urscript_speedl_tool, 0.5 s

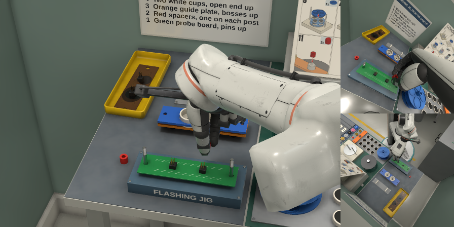R 51 768 845, -1 100 1, 22 -1 98, 7, tips 22 51 176, 33 79 178, 9 79 178, -14 60 80, -31 59 72. Base. Camera 892, -2 63 77, 100 3 0

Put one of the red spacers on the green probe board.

speedl(in_tool([-0.097, -0.006, 0.024, 0.00, 0.00, 0.00]), a=5)
rq_move(255)
set_thumb([0.000, 0.000, 0.000])
set_index([0.000, 0.000, 0.000])
set_middle([0.000, 0.000, 0.000])
set_ring([0.000, 0.000, 0.000])
set_little([0.000, 0.000, 0.000])
set_base([0.000, 0.000, 0.000])
